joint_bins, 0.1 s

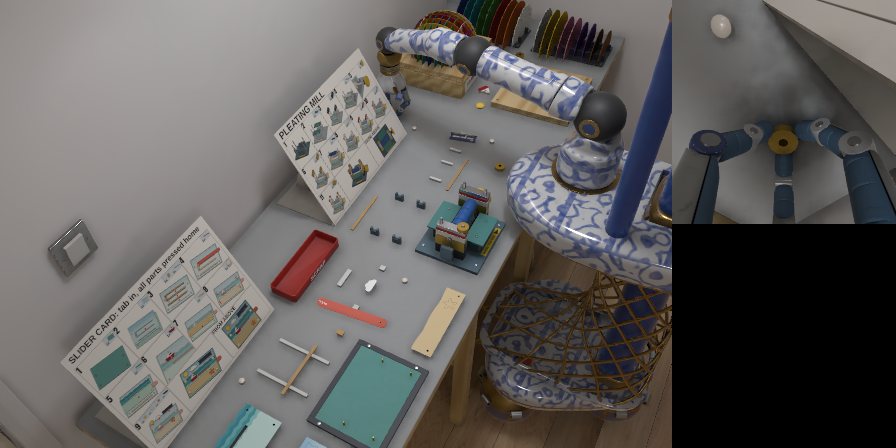R joints 7 79 -22 35 23 69 -36, 690 -156 16, 0 0 -100, 96 27 0, 25, tips 0 -20 147, 17 10 147, -19 11 147. Torso joints 580. Base. Camera -139 1261 1290, 42 -54 -73, -84 -53 -9

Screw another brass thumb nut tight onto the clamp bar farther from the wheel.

128 128 128 128 128 128 128 15 128 131 127 124 126 126 132 125 126 128 128 128 128
